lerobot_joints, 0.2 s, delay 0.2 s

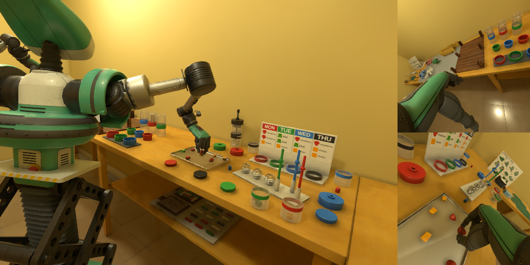R joints -28 112 13 111 -102 92 -32, 382 -481 58, 0 0 -100, -42 -91 0, 7, tips 15 30 124, 16 61 125, 7 44 68, -10 40 60, -21 41 54. L joints -10 83 63 123 90 -98 26, 379 382 340, 0 0 -100, -100 0 0, 96, tips 15 12 123, 21 -106 124, 4 -106 125, -13 -107 122, -28 -104 102. Torso joints 233. Base. Camera -580 -591 408, 96 13 -25, 15 -99 5
{"right_j1.pos": -27.6, "right_j2.pos": 112.0, "right_j3.pos": 12.9, "right_j4.pos": 110.7, "right_j5.pos": -102.0, "right_j6.pos": 91.7, "right_j7.pos": -32.3, "right_grip.pos": 8, "right_thumb_x.pos": 15.0, "right_thumb_y.pos": 29.9, "right_thumb_z.pos": 124.0, "right_index_x.pos": 15.5, "right_index_y.pos": 60.6, "right_index_z.pos": 125.2, "right_middle_x.pos": 6.6, "right_middle_y.pos": 43.7, "right_middle_z.pos": 67.5, "right_ring_x.pos": -9.8, "right_ring_y.pos": 40.2, "right_ring_z.pos": 60.0, "right_little_x.pos": -20.9, "right_little_y.pos": 40.5, "right_little_z.pos": 53.9, "left_j1.pos": -10.4, "left_j2.pos": 82.7, "left_j3.pos": 62.6, "left_j4.pos": 122.6, "left_j5.pos": 90.3, "left_j6.pos": -98.2, "left_j7.pos": 26.3, "left_grip.pos": 100, "left_thumb_x.pos": 15.0, "left_thumb_y.pos": 12.0, "left_thumb_z.pos": 123.1, "left_index_x.pos": 21.1, "left_index_y.pos": -105.7, "left_index_z.pos": 124.2, "left_middle_x.pos": 4.0, "left_middle_y.pos": -106.2, "left_middle_z.pos": 125.3, "left_ring_x.pos": -12.5, "left_ring_y.pos": -106.9, "left_ring_z.pos": 121.5, "left_little_x.pos": -28.1, "left_little_y.pos": -104.4, "left_little_z.pos": 102.2, "t1.pos": 232.5, "forward.pos": 0.0, "left.pos": 0.0, "turn_left.pos": 0.0}

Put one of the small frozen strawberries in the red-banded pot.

{"right_j1.pos": 1.9, "right_j2.pos": 103.1, "right_j3.pos": -9.2, "right_j4.pos": 115.4, "right_j5.pos": -108.5, "right_j6.pos": 99.5, "right_j7.pos": -38.8, "right_grip.pos": 0, "right_thumb_x.pos": 16.0, "right_thumb_y.pos": 40.2, "right_thumb_z.pos": 121.3, "right_index_x.pos": 17.0, "right_index_y.pos": 50.7, "right_index_z.pos": 122.1, "right_middle_x.pos": 6.7, "right_middle_y.pos": 43.8, "right_middle_z.pos": 63.2, "right_ring_x.pos": -9.8, "right_ring_y.pos": 41.1, "right_ring_z.pos": 57.0, "right_little_x.pos": -21.3, "right_little_y.pos": 41.3, "right_little_z.pos": 50.9, "left_j1.pos": -10.4, "left_j2.pos": 82.6, "left_j3.pos": 62.6, "left_j4.pos": 122.5, "left_j5.pos": 90.3, "left_j6.pos": -98.2, "left_j7.pos": 26.1, "left_grip.pos": 100, "left_thumb_x.pos": 15.0, "left_thumb_y.pos": 12.0, "left_thumb_z.pos": 123.1, "left_index_x.pos": 21.1, "left_index_y.pos": -105.7, "left_index_z.pos": 124.2, "left_middle_x.pos": 4.0, "left_middle_y.pos": -106.2, "left_middle_z.pos": 125.3, "left_ring_x.pos": -12.5, "left_ring_y.pos": -106.9, "left_ring_z.pos": 121.5, "left_little_x.pos": -28.2, "left_little_y.pos": -104.4, "left_little_z.pos": 102.2, "t1.pos": 232.1, "forward.pos": -0.2, "left.pos": 0.0, "turn_left.pos": 0.0}
